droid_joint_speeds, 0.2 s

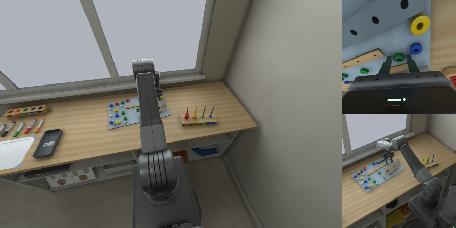R joints 0 78 39 5 87 11, 674 -46 25, -41 9 -91, -22 -98 0, 42. Torso joints 485. Base. Head -11 49. Camera -90 -16 764, 64 -13 -76, -20 -98 0

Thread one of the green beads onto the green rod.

[0.00, 0.00, -0.01, 0.00, 0.01, 0.00, 0.98, 0.000, 0.000, 0.000, 0.00, 0.00, 0.00]
